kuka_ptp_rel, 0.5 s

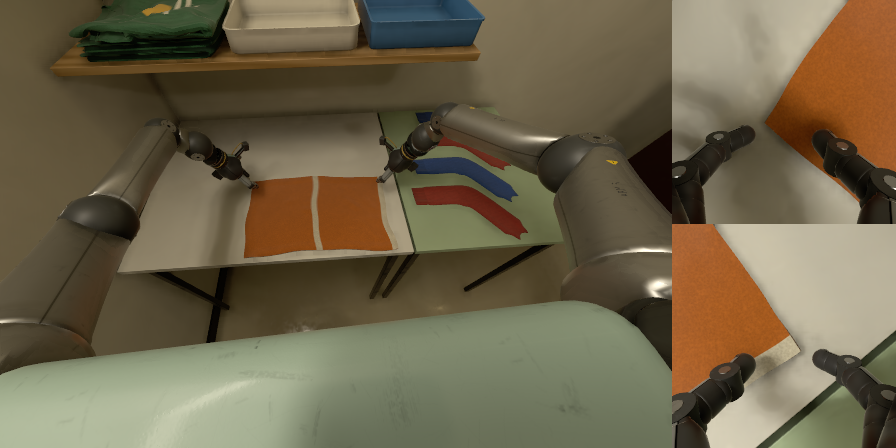R joints 75 39 -93 64 -50 3 151, 704 -249 799, 30 29 -91, 80 -60 8, 44, tips 0 -32 145, 23 101 131, 0 30 146, -23 103 129. L joints 60 25 -47 41 -68 -20 116, 730 240 795, 27 -30 -91, -84 -54 -7, 44, tips 0 32 145, 23 -103 129, 0 -31 146, -23 -101 131. Torso joints 730. Base. Head -6 59. Camera 124 -8 1441, 51 -6 -86, -11 -99 0

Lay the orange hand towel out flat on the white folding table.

R: PTP_REL {A1 -0.26, A2 -0.10, A3 0.02, A4 -0.23, A5 0.21, A6 -0.01, A7 -0.17}
R: GRIP(44.1)
L: PTP_REL {A1 -0.09, A2 -0.29, A3 0.00, A4 -0.57, A5 0.39, A6 0.03, A7 -0.47}
L: GRIP(44.0)
SET_torso({t1 -2.4})
